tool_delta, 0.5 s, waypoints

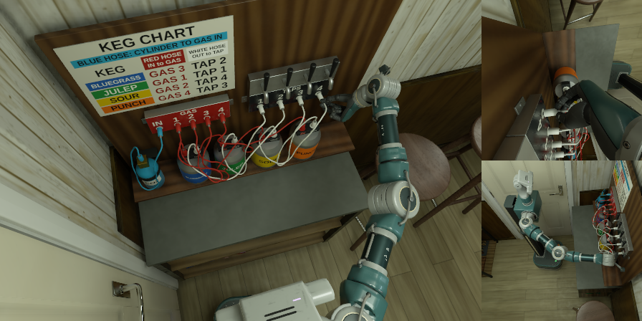R 288 933 657, -80 39 45, 31 92 -24, 0, tips 12 39 124, 24 54 125, 6 53 126, -10 42 58, -22 41 53. Base. Camera 2057, 0 91 42, 100 0 0

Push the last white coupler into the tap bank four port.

R504494507501501499501t504509497i499497499m499494497r500500502l501500502 B500500500
